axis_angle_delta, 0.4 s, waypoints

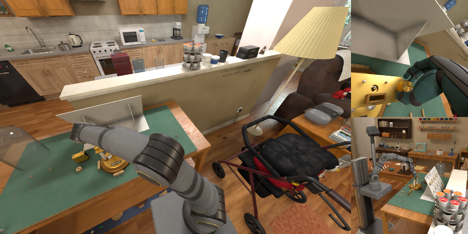R 458 269 167, 0 0 -100, 80 -59 0, 28, tips 13 18 104, 20 59 105, 5 58 105. Base. Camera 17 129 660, 68 -27 -68, -37 -93 0

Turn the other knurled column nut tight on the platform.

position: -0.2 0.1 0.0; rotation: 0.01 0.01 1.00 54.4; gripper: 2.9; thumb: -0.1 0.1 0.0; index: 0.0 0.1 0.0; middle: 0.0 0.1 0.0
base: 0.0 0.0 0.0
